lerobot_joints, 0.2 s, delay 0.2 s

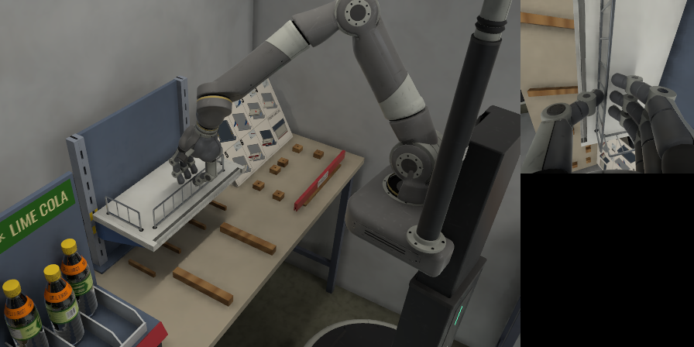R joints -4 30 38 106 -53 47 42, 575 306 281, 29 5 -96, 94 17 30, 8, tips 0 -18 176, 30 15 178, 0 14 178, -30 13 178. Torso joints 835. Base. Camera -325 1100 1159, 51 -63 -59, -76 -65 3
{"j1.pos": -4.0, "j2.pos": 30.1, "j3.pos": 37.6, "j4.pos": 105.8, "j5.pos": -53.1, "j6.pos": 47.0, "j7.pos": 42.0, "grip.pos": 6, "thumb_x.pos": 0.0, "thumb_y.pos": -17.6, "thumb_z.pos": 176.1, "index_x.pos": 30.3, "index_y.pos": 14.9, "index_z.pos": 178.0, "middle_x.pos": 0.0, "middle_y.pos": 14.1, "middle_z.pos": 178.3, "ring_x.pos": -30.3, "ring_y.pos": 13.3, "ring_z.pos": 178.0, "t1.pos": 834.7, "forward.pos": 0.0, "left.pos": 0.0, "turn_left.pos": 0.0}

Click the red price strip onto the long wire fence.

{"j1.pos": -4.0, "j2.pos": 30.1, "j3.pos": 37.6, "j4.pos": 105.8, "j5.pos": -53.1, "j6.pos": 47.0, "j7.pos": 42.1, "grip.pos": 13, "thumb_x.pos": 0.0, "thumb_y.pos": -22.6, "thumb_z.pos": 176.1, "index_x.pos": 30.3, "index_y.pos": 20.1, "index_z.pos": 178.0, "middle_x.pos": 0.0, "middle_y.pos": 20.3, "middle_z.pos": 178.3, "ring_x.pos": -30.3, "ring_y.pos": 19.4, "ring_z.pos": 178.0, "t1.pos": 834.8, "forward.pos": 0.2, "left.pos": 0.0, "turn_left.pos": 0.0}
